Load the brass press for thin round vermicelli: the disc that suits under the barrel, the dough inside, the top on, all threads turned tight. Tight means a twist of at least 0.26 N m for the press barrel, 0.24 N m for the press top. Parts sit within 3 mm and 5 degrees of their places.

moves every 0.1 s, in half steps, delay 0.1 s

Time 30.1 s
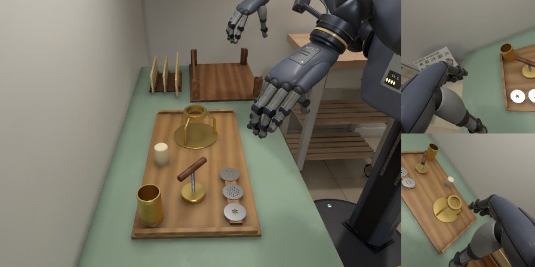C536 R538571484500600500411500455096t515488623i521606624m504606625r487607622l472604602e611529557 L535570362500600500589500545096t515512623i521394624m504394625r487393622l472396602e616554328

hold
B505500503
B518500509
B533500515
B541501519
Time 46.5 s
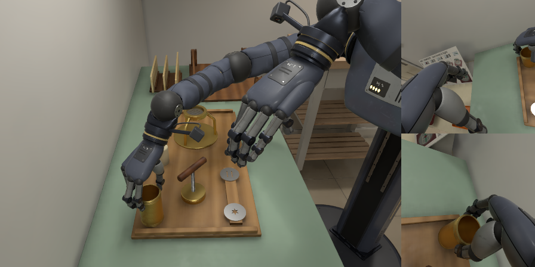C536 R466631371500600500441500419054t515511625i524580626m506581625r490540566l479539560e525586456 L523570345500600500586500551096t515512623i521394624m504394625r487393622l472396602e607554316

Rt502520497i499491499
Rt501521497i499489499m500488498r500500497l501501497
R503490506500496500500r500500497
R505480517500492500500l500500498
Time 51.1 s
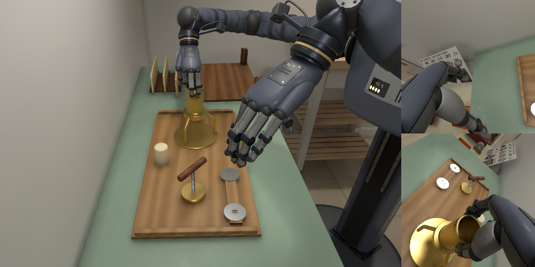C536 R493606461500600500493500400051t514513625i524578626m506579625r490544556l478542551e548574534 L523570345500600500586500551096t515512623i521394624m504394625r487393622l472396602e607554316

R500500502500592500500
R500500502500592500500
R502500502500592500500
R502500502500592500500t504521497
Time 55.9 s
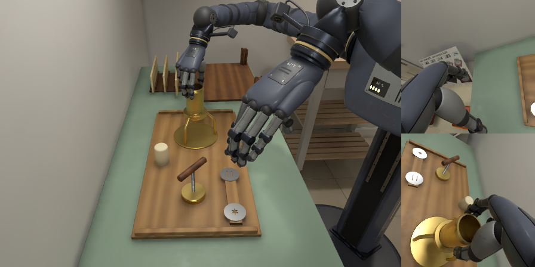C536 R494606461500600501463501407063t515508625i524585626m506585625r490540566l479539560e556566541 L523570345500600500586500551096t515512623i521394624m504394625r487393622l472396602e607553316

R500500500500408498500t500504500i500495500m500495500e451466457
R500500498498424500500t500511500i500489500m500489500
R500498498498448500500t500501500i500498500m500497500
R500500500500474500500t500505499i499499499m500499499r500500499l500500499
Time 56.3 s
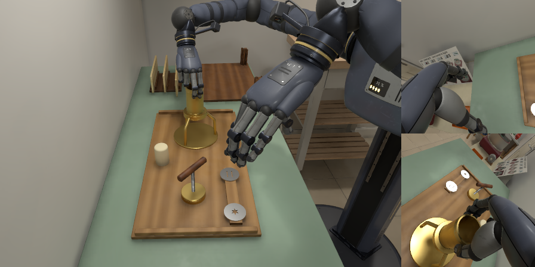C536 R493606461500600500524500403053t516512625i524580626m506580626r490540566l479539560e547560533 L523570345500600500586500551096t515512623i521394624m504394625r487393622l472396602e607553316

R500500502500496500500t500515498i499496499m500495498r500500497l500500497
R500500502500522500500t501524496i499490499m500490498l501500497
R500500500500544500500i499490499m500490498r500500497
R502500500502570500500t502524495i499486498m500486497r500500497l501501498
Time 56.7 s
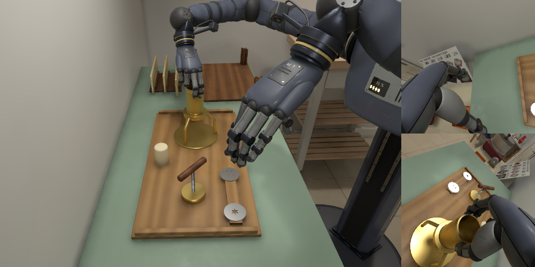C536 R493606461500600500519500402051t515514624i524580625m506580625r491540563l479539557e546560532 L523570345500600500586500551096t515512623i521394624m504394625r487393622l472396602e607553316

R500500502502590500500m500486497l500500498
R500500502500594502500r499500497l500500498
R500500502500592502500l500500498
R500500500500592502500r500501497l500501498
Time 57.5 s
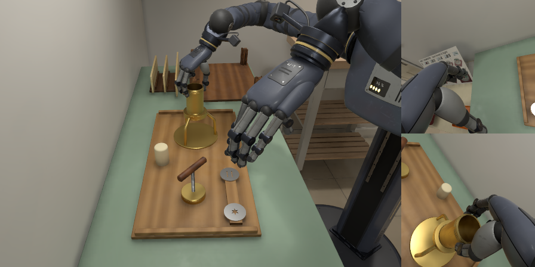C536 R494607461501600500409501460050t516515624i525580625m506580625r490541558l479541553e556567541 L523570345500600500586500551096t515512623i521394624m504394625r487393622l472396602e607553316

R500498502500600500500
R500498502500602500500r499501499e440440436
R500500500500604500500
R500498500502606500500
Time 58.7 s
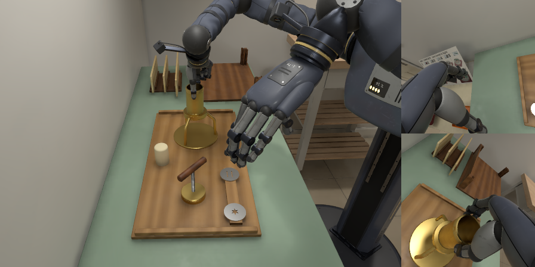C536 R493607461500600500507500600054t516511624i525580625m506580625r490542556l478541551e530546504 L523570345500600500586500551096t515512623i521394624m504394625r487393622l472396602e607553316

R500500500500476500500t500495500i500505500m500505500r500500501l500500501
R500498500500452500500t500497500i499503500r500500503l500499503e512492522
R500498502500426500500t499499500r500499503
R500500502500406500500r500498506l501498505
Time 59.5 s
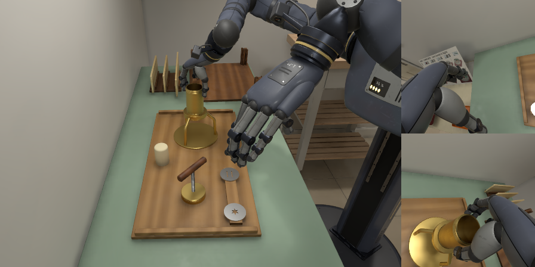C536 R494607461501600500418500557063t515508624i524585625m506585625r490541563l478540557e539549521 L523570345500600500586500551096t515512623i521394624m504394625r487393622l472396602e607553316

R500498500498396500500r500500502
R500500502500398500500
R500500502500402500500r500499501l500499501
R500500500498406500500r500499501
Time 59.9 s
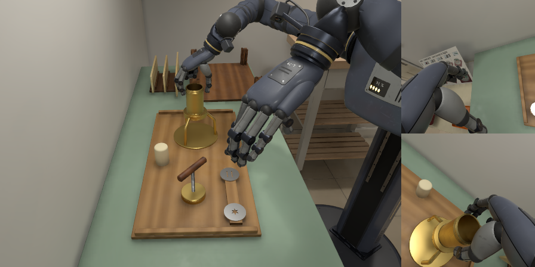C536 R494607461501600501402501482063t515508624i524585625m506585625r490541565l479540559e551562537 L523570345500600500586500551096t515512623i521394624m504394625r487393622l472396602e607553316

R500500500498408500500
R500500500498410498500
R498498500498410498500
R498500500500410498500
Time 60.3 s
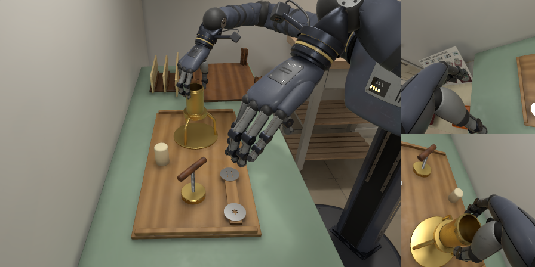C536 R494607461500600501436501423063t515508624i524585625m506585625r490540566l478539559e557567542 L523570345500600500586500551096t515512623i521394624m504394625r487393622l472396602e607553316

R498500500500408500500
R500500500498404500500e458466464
R500498500498410500500t500507500i500493500m500493500
R500498498500430500500t500502500i500499500m500499500
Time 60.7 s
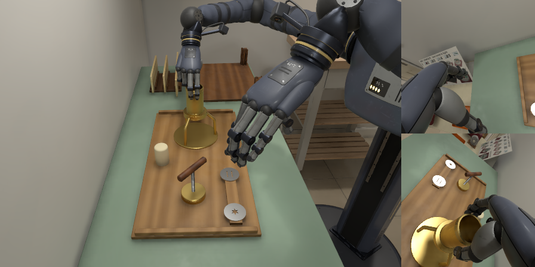C536 R494607461500600500502500400062t515508624i524585625m506585625r490540566l478539559e551562537 L523570345500600500586500551096t515512623i521394624m504394625r487393622l472396602e607553316

R500500498500454500500t500509500i499496500m500496500r500500499l501500499
R500500500500478500500t501516498i499493499m500494498r500500497l501500497
Rt501524496i499489499m500489498
Rr500500497l501500497
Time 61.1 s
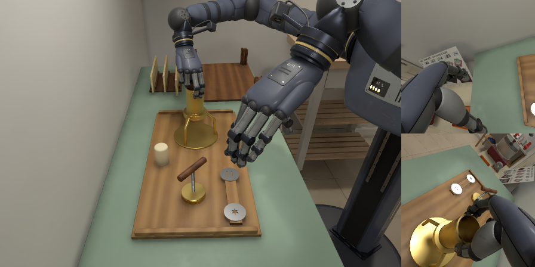C536 R493607461500600500530500405052t515514624i523581625m506581625r490540564l479539557e545559531 L523570345500600500586500551096t515512623i521394624m504394625r487393622l472396602e607553316

Rt501525495i499486498m500487497r500500497
R502500500500508500500l501501498
R502500500500526500500r500500497l500500498
R500500500500548500500m500488498l500500498
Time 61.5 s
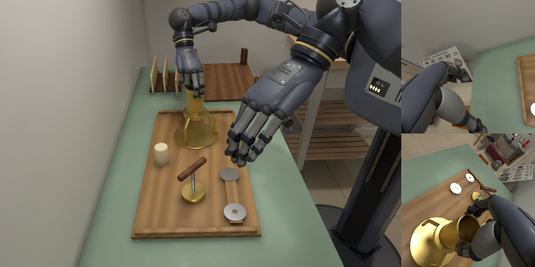C536 R493607461500600500525500403051t514514624i524580625m506580625r490540561l479540555e545559531 L523570345500600500586500551096t515512623i521394624m504394625r487393622l472396602e607553316

R500500502500574500500t503525495r500501497l500500498
R500500502500592500500
R500500500500594500500
R500500500500592502500m500487497r500501498l500501499
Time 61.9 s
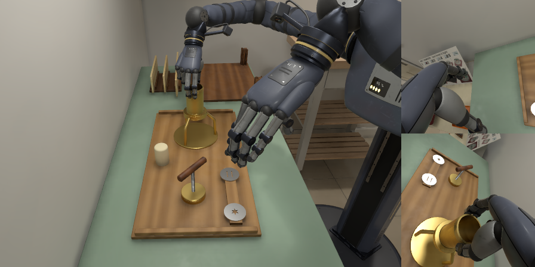C536 R494607461501600500468501405051t514515624i524580625m506580625r490541558l479540552e553564539 L524570345500600500586500551096t515512623i521394624m504394625r487393622l472396602e607553316

R500500500500590502500
R500500500500590500500
R500500500500592500500r499502499l500501499
R500500500500594500500
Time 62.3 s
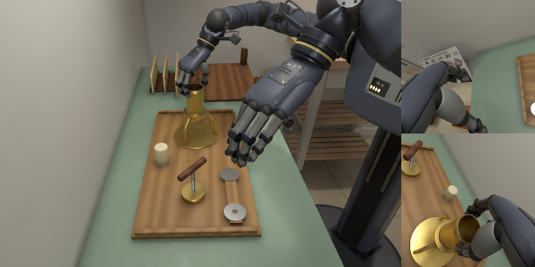C536 R494607461500600501415501447051t515515624i524580625m506580625r490542556l478541551e557567542 L523570345500600500586500551096t515512623i521394624m504394625r487393622l472396602e607553316

R500500502500598500500e458462464
R500500500500600500500
R500498500500604500500e437438433
R500498500500604500500
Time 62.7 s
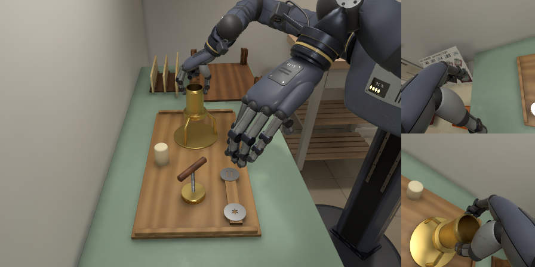C536 R494607461501600500402501518051t516515624i524580625m506580625r490543556l478541551e549560534 L523570345500600500586500551096t515512623i521394624m504394625r487393622l472396602e607553316

R500500502500604500500e440452414
R500500502500604500500
R500498502500604500500e455474418
R500500502500604500500
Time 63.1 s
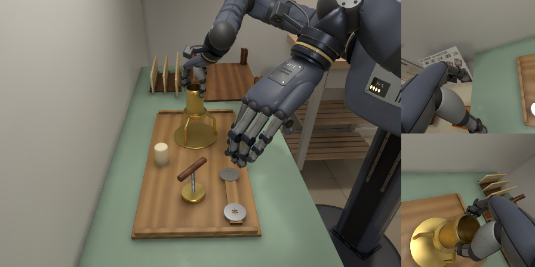C536 R493607461500600499444501583051t516514624i524580625m506580625r490543556l478541551e536550517 L523570344500600500586500551096t515512623i521394624m504394625r487393622l472396602e607553316

R500500502502594500500t501514498i499493499m500494499e474482439
R500498502502570500500t500502500i500499500m500499500
R502498502500544500500t500499500i500502500m500502500
Rt500498500i500503500m500503500
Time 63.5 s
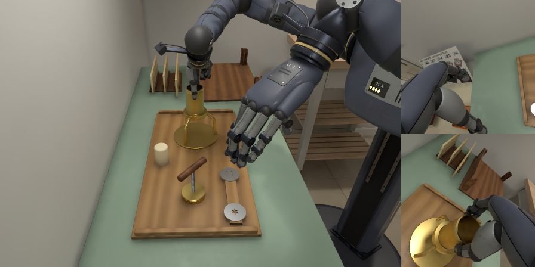C536 R493607461500600500503500600053t515512624i524580625m506580625r490543556l478541551e530546504 L523570345500600500586500551096t515512623i521394624m504394625r487393622l472396602e607553316

R500500502500496500500t501498500i500504500m500504500
R500500500500472500500t501496500i500504500m500504500r500499502l500499501
R500500500500446500500t500497500i500502500r500498504l500499503
R500500500500420500500r501497505l501498506e523494545
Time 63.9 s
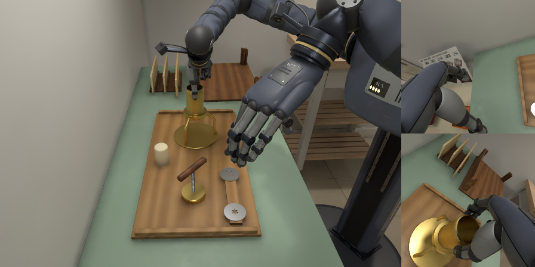C536 R494607461500600500492500600061t516508624i524585625m506585625r490542557l478541551e530547504 L523570345500600500586500551096t515512623i521394624m504394625r487393622l472396602e607553316

R500498500498404500500t499500500r500499506
R502498500500398500500l501500502
R502500502500396500500r500501503l500500502
R500500502500396500500r500500502e556540586
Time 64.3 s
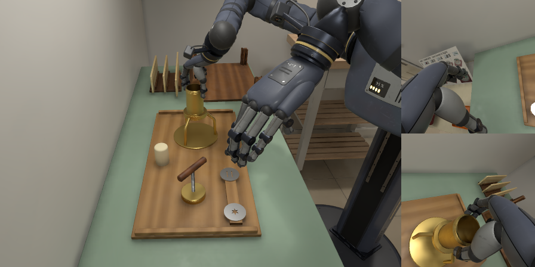C536 R494607461501600500428500569062t515508624i524585625m506585625r490541563l479539556e536548517 L524570345500600500586500551096t515512623i521394624m504394625r487393622l472396602e607553316

R500500500500396500500r500500502l500500502
R502500500498396500500
R500500500498400500500l501500501
R500500502498402500500
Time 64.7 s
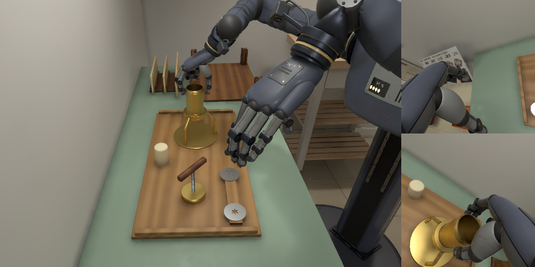C536 R494607461501600500400501497062t515508624i524585625m506585625r490541565l478539559e549559535 L523570345500600500586500551096t515512623i521394624m504394625r487393622l472396602e607553316

R500500502500406500500
R498500500498410500500
R498500500498412498500
R500500500498414498500
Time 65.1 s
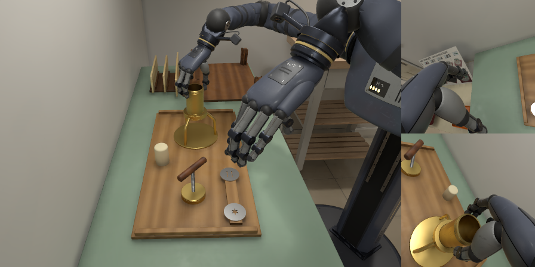C536 R494607461500600501426501433062t515508624i524585625m506585625r490541566l479539559e557567542 L523570345500600500586500551096t515512623i521394624m504394625r487393622l472396602e607553316

R500498500498412500500
R498500500500408500500
R498500500500404500500
R500500498500412500500t500507500i500494500m500493500e453462457
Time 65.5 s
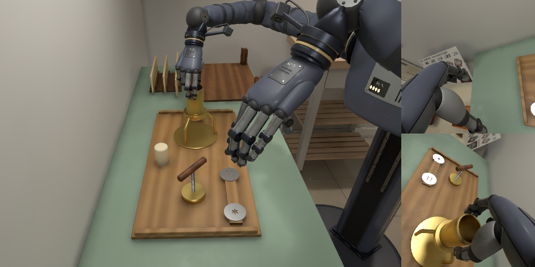C536 R494607461500600501486501401062t515508624i524585625m506585625r490541566l479539559e553565539 L523570345500600500586500551096t515512623i521394624m504394625r487393622l472396602e607553316

R500500498500432500500t500511500m500489500
R500496500500456500500t500510500i500495500m500495500
R502500502500480498500t500502499i500499500m500499499
R502500502500504500500t500511499i499494500m500495499r500500499l500500499
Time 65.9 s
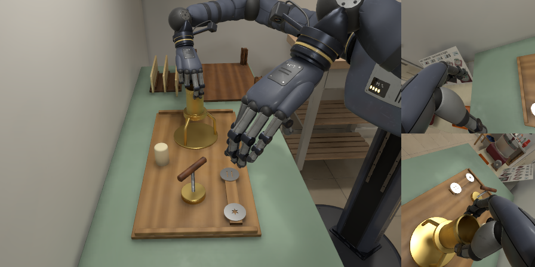C536 R493607461500600500530500405053t515513625i524581625m506581626r490541566l479539559e545559531 L523570345500600500586500551096t515512623i521394624m504394625r487393622l472396602e607553316

R502500500500528500500t501520497i499490499m500490498r500500497l500500497
R500500500500552500500t502524496i499488499m500487497
R500500502500578500500t503526495i499487498m500486497r500500497l501500497
R500502502500594502500r500500497
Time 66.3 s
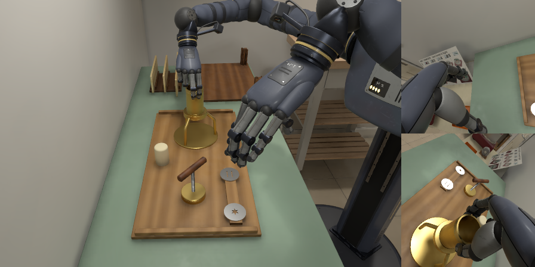C536 R493607461500600500502500400051t515514624i524579625m507580625r490541563l479539556e548561534 L523570345500600500586500551096t515512623i521394624m504394625r487393622l472396602e607553316

R500502502500594502500i498487498l501501498
R500500502500590500500r500500497l500500498
R500502502500588500500
R500502502500588502500r500501497l500500498
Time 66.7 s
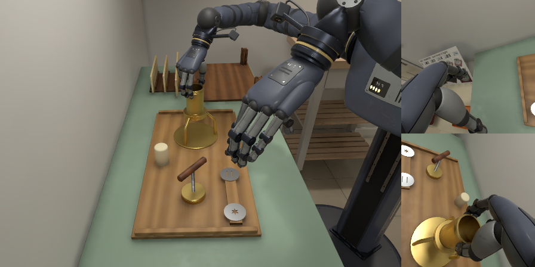C536 R494607461501600500437501422050t515515624i524579625m507580625r490541560l479540554e557567541 L523570345500600500586500551096t515512623i521394624m504394625r487393622l472396602e607553316

R500502502500590500500
R500502500500594500500
R500502500500598500500t502524495r500501498l500501499e456458462
R500502502500602500500
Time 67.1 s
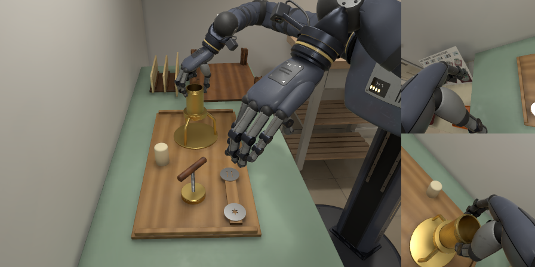C536 R494607461500600500402500481050t516515624i524580625m507580625r490541557l479540552e554565540 L523570345500600500586500551096t515512623i521394624m504394625r487393622l472396602e607553316

R500502502500604500500
R500504500500606500500e435442421
R500504502500606498500
R500504502502606498500
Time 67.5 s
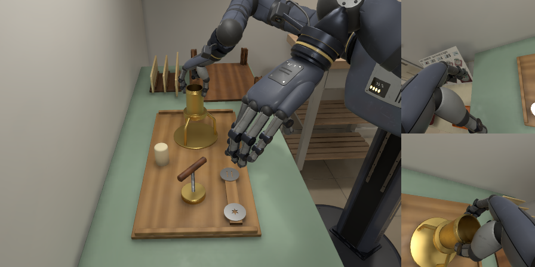C536 R493607461500600499417500557050t516514624i524579625m507580625r490542556l478541551e542554526 L524570345500600500586500551096t515512623i521394624m504394625r487393622l472396602e607553316

R500504502502596500500
R502504502500574500500e471490446
R502504502500550498500t509525496r499501500l500501500
R500502502500524498500t513525496
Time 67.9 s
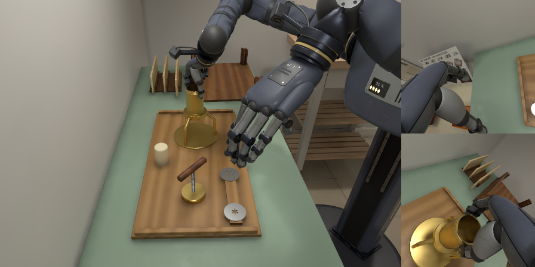C536 R494607461500600500467500594049t507515623i525579625m507579625r490542556l478541551e533549511 L523570345500600500586500551096t515512623i521394624m504394625r487393622l472396602e607553316

hold
Rt515525496i497487498m499488497
hold
R496504499498512500500t516525495
R496504499498534500500e493490479
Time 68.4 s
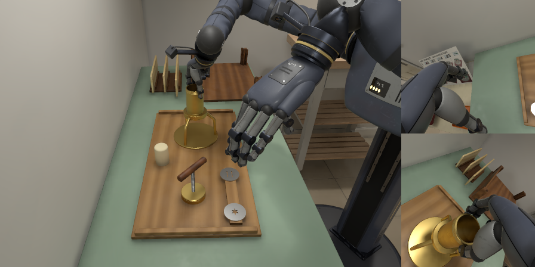C536 R494607461500600500472500596049t508515624i525579625m506578625r490543556l478542551e532549509 L524570345500600500586500551096t515512623i521394624m504394625r487393622l472396602e607553316

R496504499500542500500t517526495i497486498e494478475
R494502499500526502500t517526495m499491498
Rm499494498
Rt510526495m500498500
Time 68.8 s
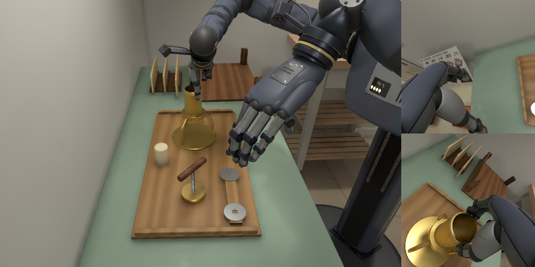C536 R494607460500600500492500600046t515514624i524578625m506571624r490543556l478542551e531546505 L524570344500600500586500551096t515512623i521394624m504394625r487393622l472396602e607553316

hold
R493504507500508500500
R493504507500524500500
R495504507498530500500t509525495i498488498m500500499 L496500503
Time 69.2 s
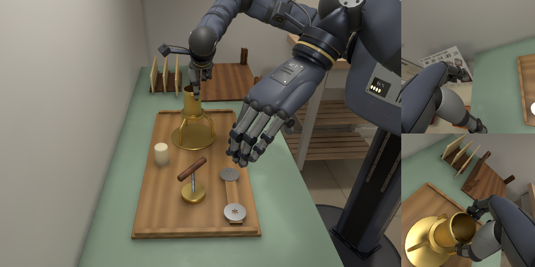C536 R494607460500600500494500600046t515514624i524578625m506571624r490543556l478542551e530546504 L524570344500600500586500551096t515512623i521394624m504394625r487393622l472396602e607553316

Rt509524496i498489499m500497499
R493504509500506500500t508522496i499491499m500499499 L499500504
Rt508521497i499492499
Rt508520497
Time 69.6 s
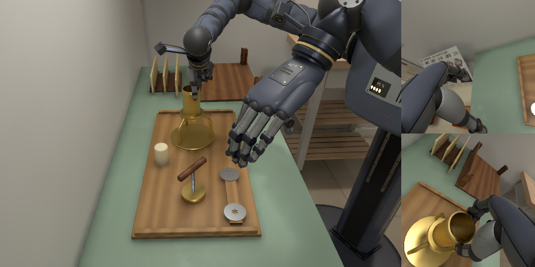C536 R494607460500600500507500600043t515514624i523576625m506569623r490543556l478542551e530546503 L524570344500600500586500551096t515512623i521394624m504394625r487393622l472396602e607553316

R493506507500510500500t508519498i500493499m500501501
R493506509500528500500t508519497
R493506509500536500500t509520497e496496486
R493506509500524500500
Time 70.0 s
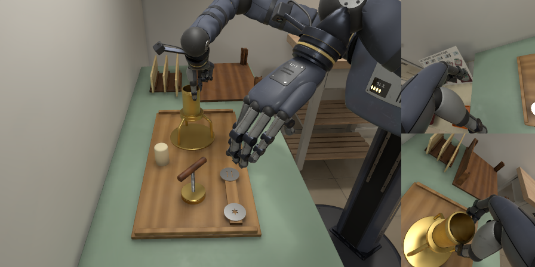C536 R494607460500600500516500599044t514514624i523575625m506570624r490543556l478542551e529547502 L524570344500600500586500551096t515512623i521394624m504394625r487393622l472396602e607553316

Rt511519497i499495499
Rt510518497
Rt511517498m500501500
Rt507510499i500498500
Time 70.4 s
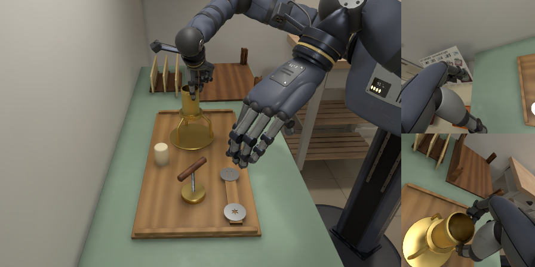C536 R494607460500600500525500597043t513514624i523575625m506570624r490543556l478542551e529546500 L524570344500600500586500551096t515512623i521394624m504394625r487393622l472396602e607553316

Rt501502500i500499500m500499500
R493506509500500500500t500499500i500501500m500501500
Rt501500500i500504500m500502500
R497504507498494498500t503499500i500505500m500504500
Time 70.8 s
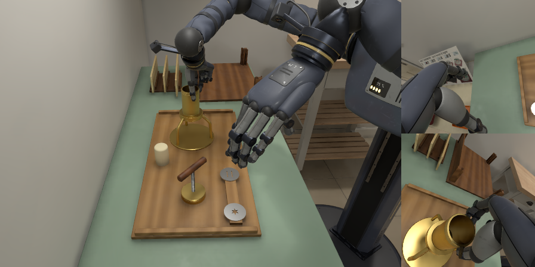C536 R494608461500600501525500597049t510509624i523575625m506571624r490543556l478542551e529546500 L524570345500600500586500551096t515512623i521394624m504394625r487393622l472396602e607553316

R499502504498476500500t504498500i500507500m500509500r500499501l500499501
R498500502500452500500t505498501i501507501m500511501r500498504l500500503
R498498502500426500500t505499501i501506500m500509501r500499503l500499504
R500498500498410500500r500499506l501497504e523496547
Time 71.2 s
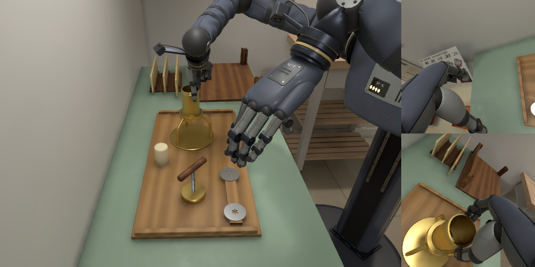C536 R493608461500600500499500600062t514506624i523583626m506582625r490541559l478541553e530546503 L523570345500600500586500551096t515512623i521394624m504394625r487393622l472396602e607553316

R502496500500404500500t501502500i500501500m501502500l501498504
R502496500500410500500t499507500i500493500m501495500r500499505l501499504
R500496500500432500500t499512500i500489500m500493500
R500498500500456500500t499511500i500499500m500495500r500500502e521504533
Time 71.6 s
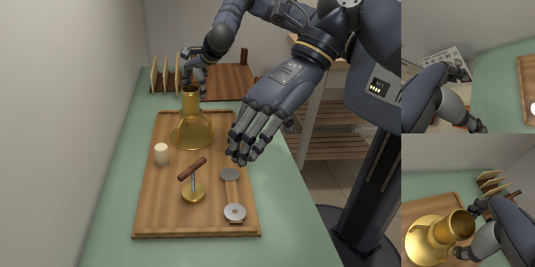C536 R494607461500600500436500577057t515510625i524583625m507582625r490540565l478539558e536547515 L524570345500600500586500551096t515512623i521394624m504394625r487393622l472396602e607553316

R499500496500480500500t500504500i500501500m500495500
R501500494500504500500t500503500m500496500
R501502496500532500500t500502499i500496500m500499500
R500504498498552500500t501511498i500491500m500497499r500500498l500501498 L500500498
